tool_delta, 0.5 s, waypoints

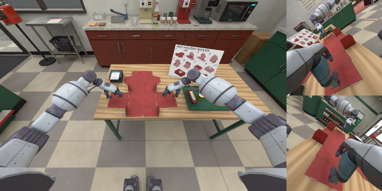R 218 672 515, -12 99 0, -99 -12 -1, 29, tips 24 24 134, 24 92 135, 8 54 93. L -232 672 505, 13 99 0, -99 13 -1, 29, tips 24 -24 134, 25 -92 135, 9 -55 93. Base. Head 0 52. Camera 714, 0 79 62, 100 0 0

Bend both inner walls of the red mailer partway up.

R490456520503500500501t500500500i500500501m500500500 L489544520497499500501t500500500i500500500m500500501 B500500500
